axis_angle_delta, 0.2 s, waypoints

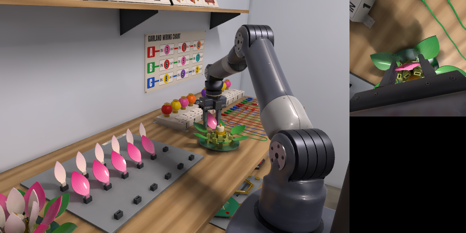R 486 -412 67, -1 -1 -100, -50 -87 1, 51. Base. Camera -26 664 525, 51 -79 -34, -83 -56 4

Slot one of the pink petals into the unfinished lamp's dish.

position: 0.0 0.0 -0.3; rotation: 0.96 0.01 -0.29 0.3; gripper: 4.6
